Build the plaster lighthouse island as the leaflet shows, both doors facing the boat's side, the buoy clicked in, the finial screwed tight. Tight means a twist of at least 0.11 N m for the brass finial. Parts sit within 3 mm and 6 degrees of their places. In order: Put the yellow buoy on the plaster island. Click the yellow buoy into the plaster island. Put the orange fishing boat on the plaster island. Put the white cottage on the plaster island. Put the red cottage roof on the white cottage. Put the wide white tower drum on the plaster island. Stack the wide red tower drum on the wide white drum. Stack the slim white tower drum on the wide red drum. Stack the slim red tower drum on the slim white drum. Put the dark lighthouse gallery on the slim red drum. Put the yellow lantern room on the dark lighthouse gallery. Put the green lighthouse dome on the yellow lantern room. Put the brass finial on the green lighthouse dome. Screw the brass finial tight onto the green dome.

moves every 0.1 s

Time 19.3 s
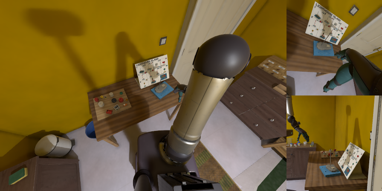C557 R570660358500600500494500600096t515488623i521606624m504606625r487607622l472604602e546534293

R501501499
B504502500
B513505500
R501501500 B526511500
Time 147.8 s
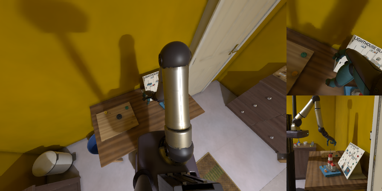C556 R503684360480598497466496594068t515505624i524588625m506588625r490540566l478539559e526549318

R433528479502498493500
R433530479502498494500
R434532479502498494500
R435535479502499495500
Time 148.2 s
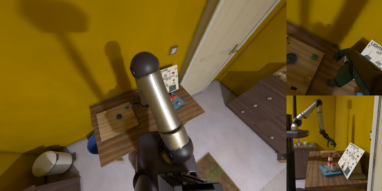C556 R482694354487599498464497593068t515505624i524588625m506588625r490540566l478539559e502556316

R437537479502499495500
R438539479501499495500e429539468
R438540479501499495500e433541463
R439541479501498495500e437544458
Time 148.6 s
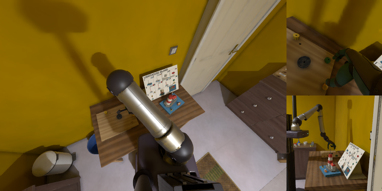C556 R462706348493600499462498593068t515505624i524588625m506588625r490540566l478539559e480568307

R440543479501498495500e442547455
R442543480501498495500e448549453
R450539483501499496500
R460532485501499497500
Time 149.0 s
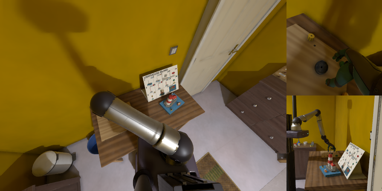C556 R445720342498600499461500592068t515505624i524588625m506588625r490540566l478539559e464583294

R475521490
hold
hold
hold
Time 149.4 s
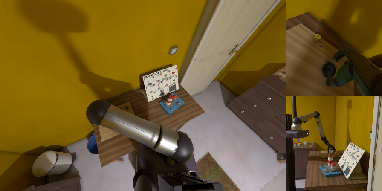C556 R440724340499600500460500592068t515505624i524588625m506588625r490540566l478539559e459589288

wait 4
R502499500
R502499500500500499500
hold
hold
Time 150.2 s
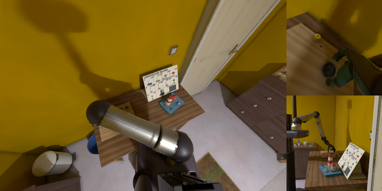C556 R441724340500600500460500592068t515505624i524588625m506588625r490540566l478539559e459589287

hold
hold
R502506499
R502513499
